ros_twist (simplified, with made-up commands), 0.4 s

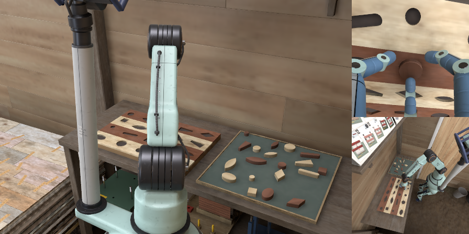R 412 277 56, 1 0 -100, 37 93 0, 51, tips 0 -34 147, 29 17 147, -29 17 147. Base. Camera -691 -475 904, 74 47 -48, 52 -85 -3

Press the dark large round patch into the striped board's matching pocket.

twist: {linear: {x: -0.019, y: -0.001, z: -0.018}, angular: {x: 0.00, y: 0.00, z: 0.00}}
gripper: {position: 0.052}
thumb: {thumb_x: 0.000, thumb_y: 0.000, thumb_z: 0.000}
index: {index_x: 0.000, index_y: 0.000, index_z: 0.000}
middle: {middle_x: 0.000, middle_y: 0.000, middle_z: 0.000}
cmd_vel: {linear: {x: 0.000, y: 0.000}, angular: {z: 0.000}}
